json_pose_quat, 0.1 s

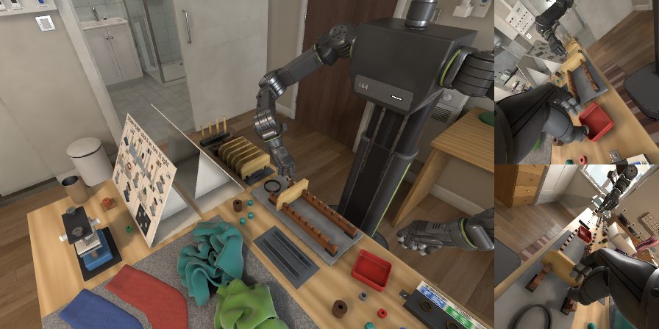R 404 -95 116, -1 1 -100, 2 100 1, 17, tips 12 25 104, 20 54 105, 5 54 105, -8 35 51, -18 33 47. L 375 329 160, 1 0 -100, -21 98 0, 24, tips 13 -21 104, 20 -58 106, 5 -57 105, -8 -34 55, -18 -32 50. Base. Camera 907 366 734, -45 -62 -65, -80 60 -2
{"right": {"position": [0.404, -0.095, 0.116], "rotation": [0.005, -0.012, -1.000, -0.004], "gripper": 0.017, "thumb": [0.012, 0.025, 0.104], "index": [0.020, 0.054, 0.105], "middle": [0.005, 0.054, 0.105], "ring": [-0.008, 0.035, 0.051], "little": [-0.018, 0.033, 0.047]}, "left": {"position": [0.375, 0.329, 0.160], "rotation": [0.005, -0.104, 0.995, 0.001], "gripper": 0.024, "thumb": [0.013, -0.021, 0.104], "index": [0.020, -0.058, 0.106], "middle": [0.005, -0.057, 0.105], "ring": [-0.008, -0.034, 0.055], "little": [-0.018, -0.032, 0.050]}, "base": [0.000, 0.000, 0.000]}

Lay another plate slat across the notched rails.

{"right": {"position": [0.402, -0.158, 0.112], "rotation": [0.007, -0.003, -1.000, 0.000], "thumb": [0.013, 0.024, 0.104], "middle": [0.006, 0.054, 0.105], "ring": [-0.008, 0.034, 0.055], "little": [-0.018, 0.033, 0.048]}, "left": {"little": [-0.017, -0.032, 0.050]}}
